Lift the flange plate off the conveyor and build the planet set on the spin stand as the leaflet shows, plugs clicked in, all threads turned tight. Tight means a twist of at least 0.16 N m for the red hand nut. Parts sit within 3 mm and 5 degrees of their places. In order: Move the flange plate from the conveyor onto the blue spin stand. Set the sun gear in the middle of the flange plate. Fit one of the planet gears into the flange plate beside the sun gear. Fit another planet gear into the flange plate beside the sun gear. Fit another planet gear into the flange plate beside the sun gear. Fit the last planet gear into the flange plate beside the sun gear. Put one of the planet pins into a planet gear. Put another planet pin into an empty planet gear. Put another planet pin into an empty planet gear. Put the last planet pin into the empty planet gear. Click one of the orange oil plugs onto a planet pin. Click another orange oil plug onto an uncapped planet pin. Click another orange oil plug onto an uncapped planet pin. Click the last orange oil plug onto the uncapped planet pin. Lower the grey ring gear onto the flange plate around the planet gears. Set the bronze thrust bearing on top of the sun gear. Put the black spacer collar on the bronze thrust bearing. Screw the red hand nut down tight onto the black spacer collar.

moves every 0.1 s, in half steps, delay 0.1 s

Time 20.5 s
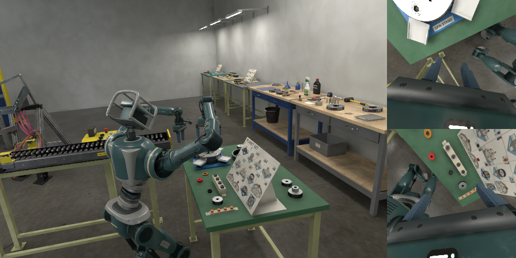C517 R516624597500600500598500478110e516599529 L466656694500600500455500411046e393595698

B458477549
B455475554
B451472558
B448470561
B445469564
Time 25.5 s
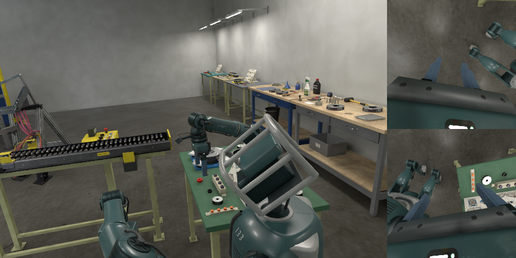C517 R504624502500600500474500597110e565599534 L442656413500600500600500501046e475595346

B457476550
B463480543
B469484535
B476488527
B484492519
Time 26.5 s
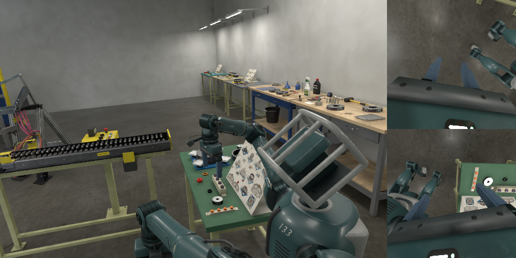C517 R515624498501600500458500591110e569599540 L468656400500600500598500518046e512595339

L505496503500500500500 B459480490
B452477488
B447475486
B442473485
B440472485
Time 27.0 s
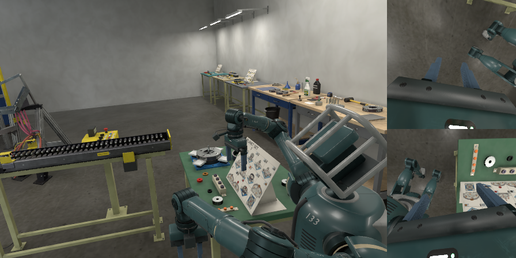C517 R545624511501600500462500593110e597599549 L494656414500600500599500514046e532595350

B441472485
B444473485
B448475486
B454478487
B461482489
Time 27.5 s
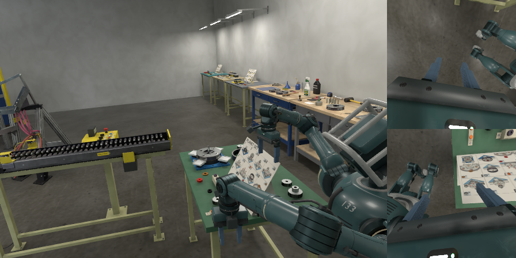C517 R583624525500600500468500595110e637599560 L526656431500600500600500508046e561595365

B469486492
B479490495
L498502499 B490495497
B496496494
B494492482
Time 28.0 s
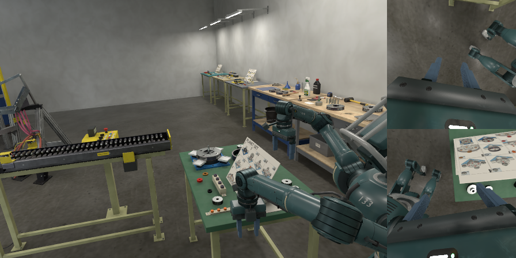C517 R598624529500600500470500595110e657599564 L539656437500600500600500506046e575595372

B488485466
B481479451
B476474440
B473471433
B472471431
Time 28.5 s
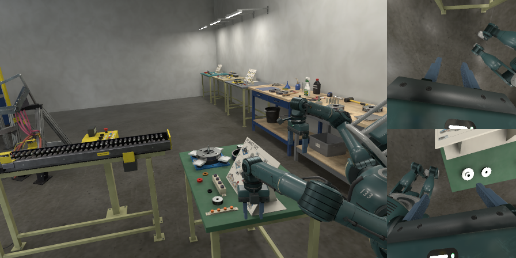C517 R629624549500600500489500599110e694599572 L554656470500600500599500486046e577595399

B473472434
B476475441
B481480452
B487486466
B494493483
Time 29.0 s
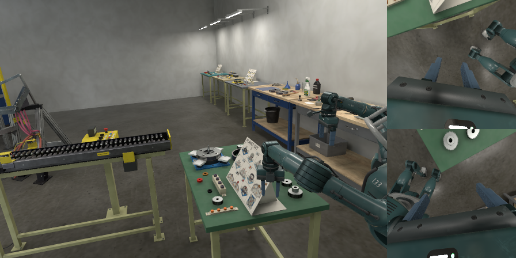C517 R666624562500600500508500600110e731599572 L577656499500600500595500468046e584595423

hold
hold
hold
hold
hold
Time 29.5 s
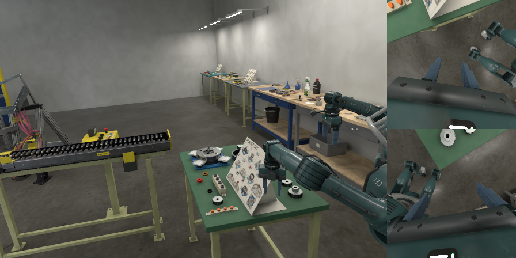C517 R668624562500600500510500600110e736599571 L578656501500600500594500466046e586595426

hold
L502500501500500500515
L522502515502498500500
L545504530504498499500
L574506541506496499500
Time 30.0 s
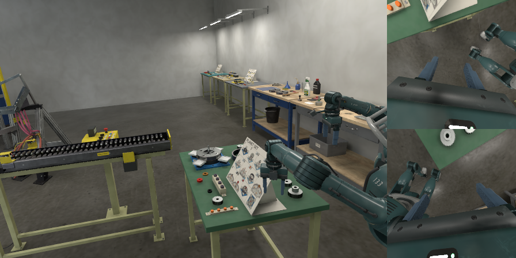C517 R668624562500600500510500600110e736599571 L582656503500600501594500467061e586595427

L598510545509494496500
L611512546513490495500e522482529
L615514547515490494500e527478534
L612516558515490496500
L603522573517490496500
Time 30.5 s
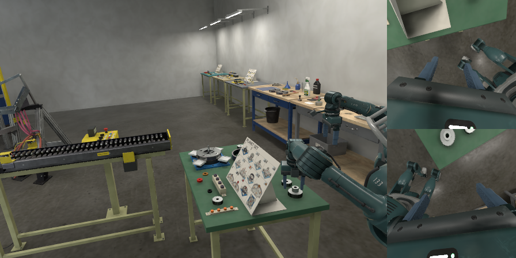C517 R668624562500600500510500600110e736599571 L609660516503599511597500474061e591591436

L583530590517488494500
L562534606515488494500
L540536616515490496500
L524538620516492498500
L513542616514492498500e543550580
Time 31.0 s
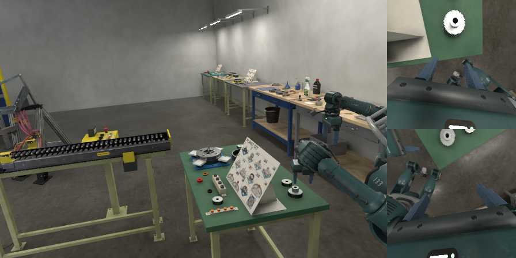C517 R668624563500600500510500600110e736599571 L627668542505597526599500484061e601595457

L509544609514492498500
L506544589512494499500
L502542565508496500500
L498544542506496500500
L497544521
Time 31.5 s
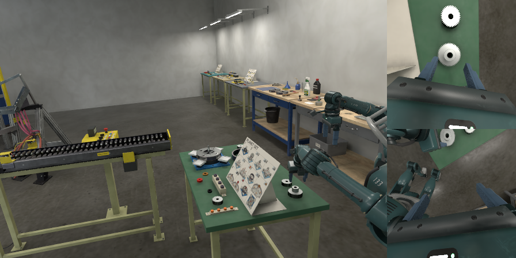C517 R668624563500600500510500600110e736599571 L630681567504594535599499490061e612612476

L496528509e498524507
hold
hold
hold
hold
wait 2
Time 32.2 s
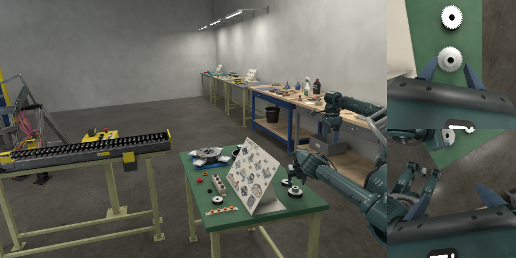C517 R668624563500600500510500600110e736599571 L630685568504593536599500490061e612615477

L498500500
hold
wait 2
L500516502
L500530506500500502500e500526508
L501536506e496534507
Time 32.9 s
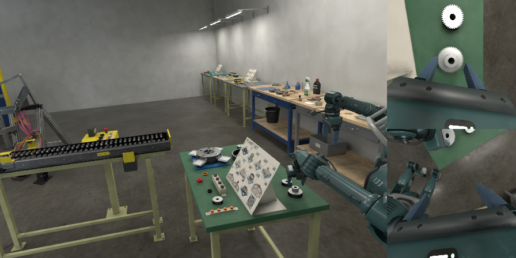C517 R668624562500600500510500600110e736599571 L630687568504593536599500490061e612615477

L501536504
L500532502
L500528500
L500516500e494518501
L500506500e496510499
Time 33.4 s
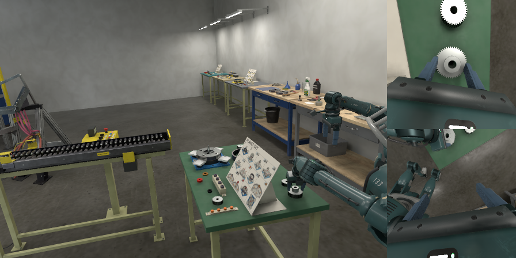C517 R668624563500600500510500600110e736599571 L630695569503593536599501490061e612622479

hold
hold
hold
hold
L500500500500500500486
hold
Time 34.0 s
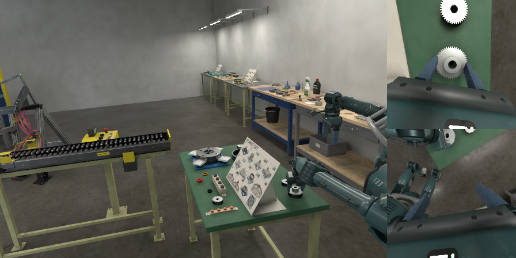C517 R668624563500600500510500600110e736599571 L630696569503593536599500490061e611624479

hold
hold
L500500500500500500460
L500500500500500500460
L500500500500500500462
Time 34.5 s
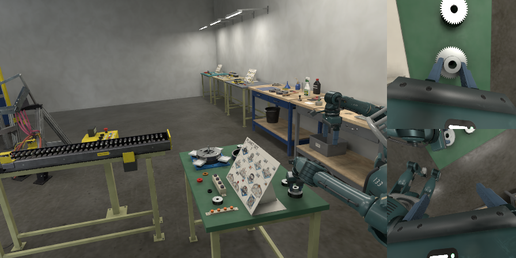C517 R668624563500600500510500600110e736599571 L630696569503593536599501490036e611624479

hold
L500486498
L499462494
L494432477500496500500
L488410443502492500500
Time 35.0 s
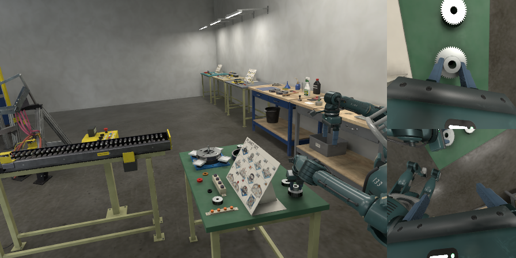C517 R668624563500600500510500600110e736599571 L629691568503594535600500490036e611622478

L483410416502488500500
L478422396500486500500
L478436388500486498500
L477444384501486498500
R493504506500508500472 L476448380500484500500
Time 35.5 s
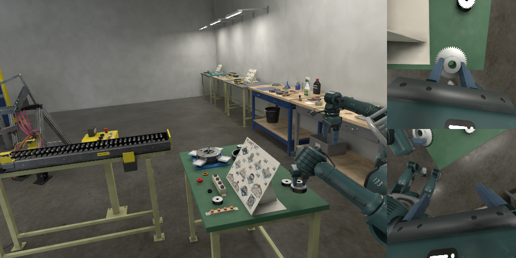C517 R668624563500600500510500600110e736599571 L623671540499593536600500503036e597597454

R478514518500522500500 L473452377500484500500e480440390
R461524533500540500500 L471456379500484500500
R444532545500556500500 L467460380500482500500
R433540554500566500500 L463460379500482500500
R429544560500570500500 L459462380500484500500e492492364
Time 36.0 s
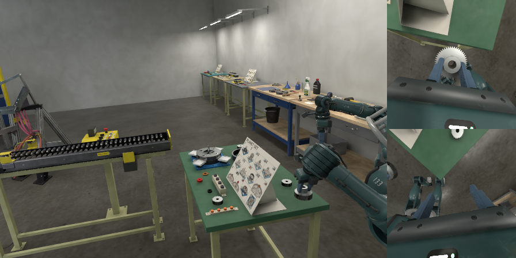C517 R658630571501600499543500590082e731598572 L616662510493594535598500518036e593586429

R427544562502572501500 L455466379500484500500e497506360
R425544563502574501500 L451470380502482500500e503522357
R429542560500572502500 L447472381502482500500
R433542554500566500500 L445474384500484500500e500574362
R444554547500556500500 L442478385500484502500e502600370
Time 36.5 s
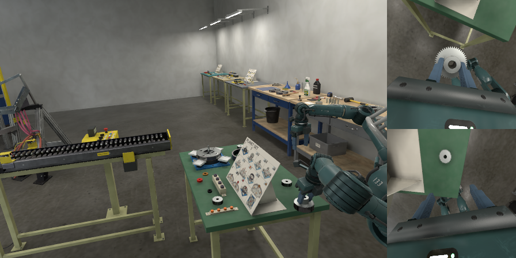C517 R638643589501600499592500539082e710597572 L602654475488594533594500534036e592595384

R454572539502544501500e455532511 L436480386500482502500e509614380
R468582529502532501500 L434482389500482502500e521616396
R480582520500522502500e482542519 L432484389500482500500e529618412
R486576512500514502500e490544519 L433484391500482500500
R492572508500510502500 L438484394500482500500
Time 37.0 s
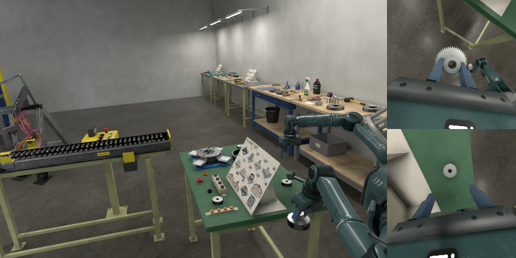C517 R630661596500600500599500513082e702604575 L586651447483593531588500548036e595620361

R495572505500506500500 L446484411500486502500
R497572505500504500500 L460488432500490502500
R497572503 L475490457500494502500
R499574502500502502500 L489492482
R500568502
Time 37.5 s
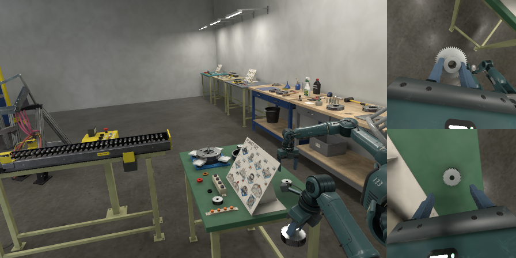C517 R628681597500600500600500508082e700613578 L575649429480593530583500556036e603637351

R500562502500502500500
R500544500
R500520500
hold
hold
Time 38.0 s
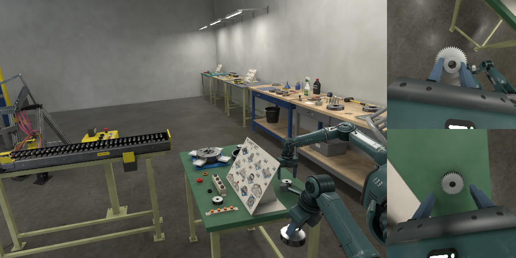C517 R628693597500600500600500507082e699619580 L575649429480593530583500556036e603637351

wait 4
L502492500
hold
L502494500
hold
R503510505
R508528515
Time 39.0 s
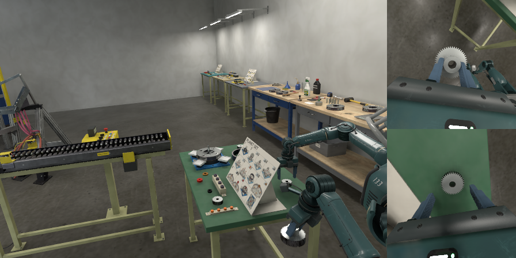C517 R628693597500600500600500507082e699619580 L575649429480593530583500556036e603637351

R508542516
R504546509e501532506
R500536502
hold
R500502500
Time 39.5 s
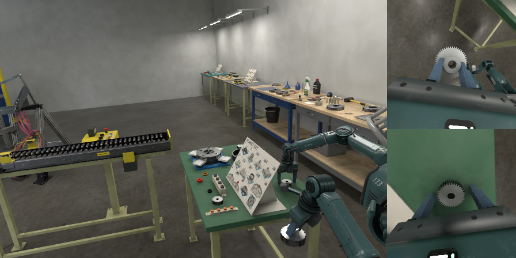C517 R629703600500600500600500507082e698625581 L575649429480593530583500556036e603637351

hold
hold
R500498500500500500486
R500498500500500500460
R500498500500500500460
R500498500500500500460
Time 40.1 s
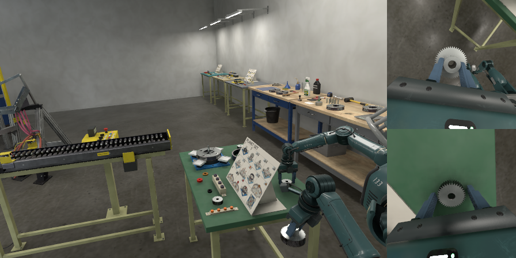C517 R629702600500600500600500507062e698625581 L575649429480593530583500556036e603637351

R500498500500500500460
R500500500500500500490
R500500500500500500490
R500494500500500500490
R500472500
R502442500
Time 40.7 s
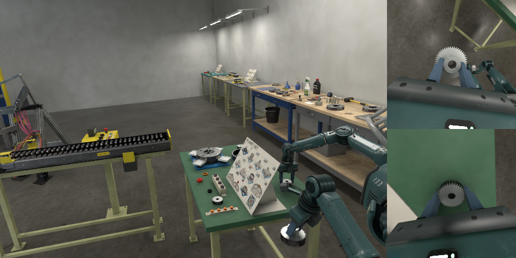C517 R629702600501600500600499507055e698625581 L575649429480593530583500556036e603637351

R502408500500498502500
R504382499
R506370500500494500500
R508370500500490500500
R513376501500486500500e509452485 L502494500
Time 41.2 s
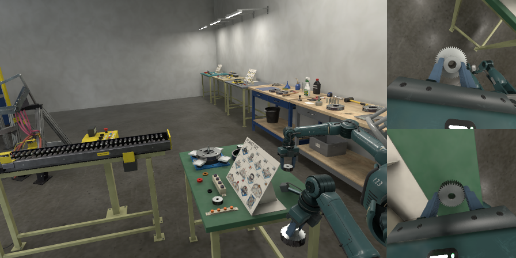C517 R630674600500600500599500511055e702615579 L575649429480593530583500556036e603637351

R517386502500480500500e509456485
R525412502500472500500e514470490
R532436504500466500500e522482496
R541444508500454500500e531486498
R550442508500440500500
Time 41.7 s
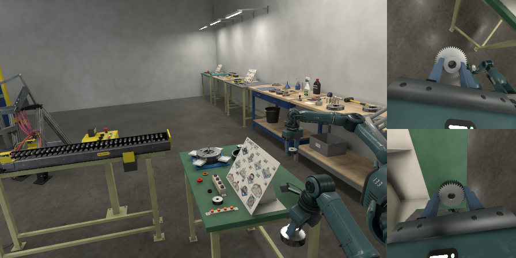C517 R636650600500600500594500535055e706606577 L575648429480593530583500556036e603637351

R557442506500432500500
R562440507500430502500
R562442507500430502500
R562446507500428500500
R558450508502432500500e534492495
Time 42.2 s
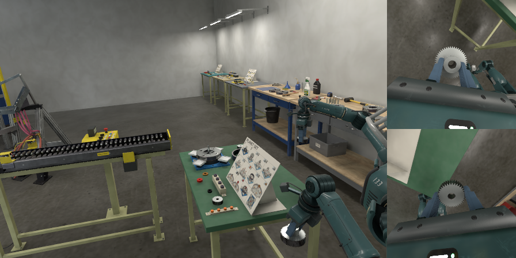C517 R652635602499600500554500584055e717604577 L575649429480593530583500556036e603637351

R551454507500438500500e529484491
R540464504500450500500e524484490
R530474503500466500500e515490494
R517486502500482500500
hold
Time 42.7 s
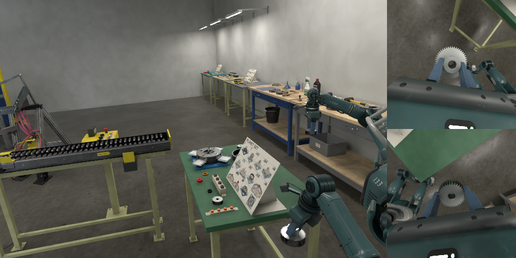C517 R663625604500600500511500599055e725602575 L575649429480593530583500556036e603637351

hold
hold
B502502505
B507509519
B514517537
R495496495501500498500 B518523550
